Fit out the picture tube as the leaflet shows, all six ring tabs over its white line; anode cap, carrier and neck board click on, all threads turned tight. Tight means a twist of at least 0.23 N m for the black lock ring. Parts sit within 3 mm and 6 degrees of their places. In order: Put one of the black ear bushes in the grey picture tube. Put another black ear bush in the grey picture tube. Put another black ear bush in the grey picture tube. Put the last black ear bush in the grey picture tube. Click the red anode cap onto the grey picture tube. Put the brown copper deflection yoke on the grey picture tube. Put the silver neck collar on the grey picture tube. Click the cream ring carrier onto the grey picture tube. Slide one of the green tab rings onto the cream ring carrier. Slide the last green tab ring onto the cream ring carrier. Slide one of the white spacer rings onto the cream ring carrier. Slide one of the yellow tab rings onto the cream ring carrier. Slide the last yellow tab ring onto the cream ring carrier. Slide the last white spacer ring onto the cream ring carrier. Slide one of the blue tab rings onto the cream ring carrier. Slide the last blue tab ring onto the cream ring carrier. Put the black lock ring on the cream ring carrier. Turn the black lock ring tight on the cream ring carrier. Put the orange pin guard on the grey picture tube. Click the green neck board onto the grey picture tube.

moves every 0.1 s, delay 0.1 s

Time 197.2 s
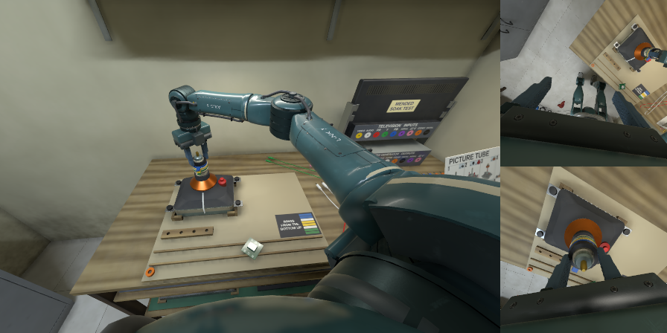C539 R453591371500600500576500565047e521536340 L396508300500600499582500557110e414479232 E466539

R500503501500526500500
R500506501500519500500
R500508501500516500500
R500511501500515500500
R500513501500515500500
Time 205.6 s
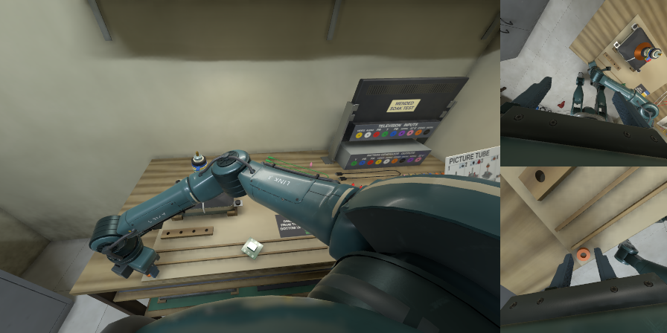C539 R424641297500600500596500471038e491560320 L396507300500600499582500557110e414479232 E466539

hold
hold
R500500500500500500478
hold
hold
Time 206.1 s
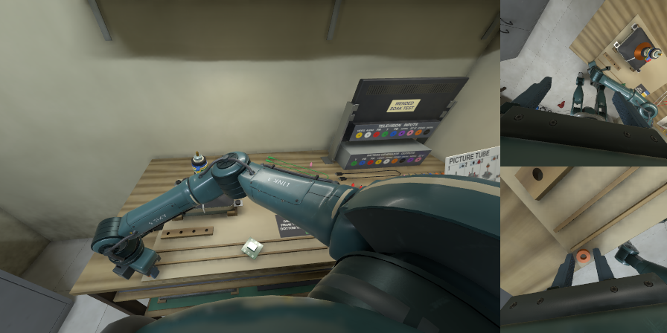C539 R424642297500600500596500471030e491560319 L396507300500600499582500557110e414479232 E466539

hold
hold
hold
R501491502500498500494
R502480505500496500500
R505468512500492500500
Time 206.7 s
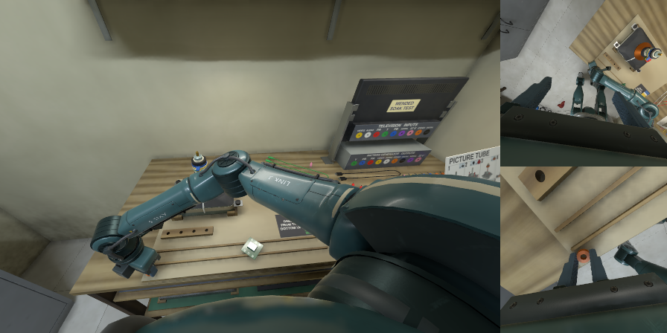C539 R424639298500600500596500473022e492560320 L396508300500600499582500557110e414479232 E466539

R508462520500488500500
R510458527500485500500
R513459530500485500500
R513459532500485500500
R514461534500485499500
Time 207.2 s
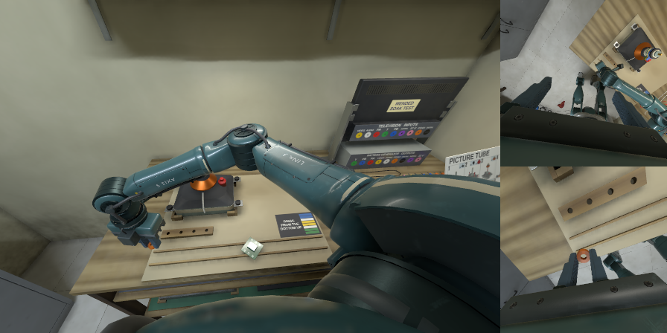C539 R429619310499600500600501496022e499548329 L396508300500600499582500557110e414479232 E466539

R514462535500484499500
R515463536500484499500
R515464538500485500500
R515466539500485500500
R516468540501485500500
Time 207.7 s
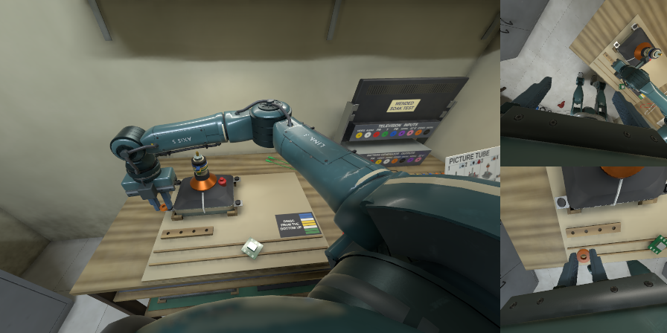C539 R436600329499600500597501524022e510538336 L396508300500600499582500557110e414479232 E466539

R516468540501484499500
R517470541500484499500
R517472542500484500500
R517474543500485500500
R518476544500485500500
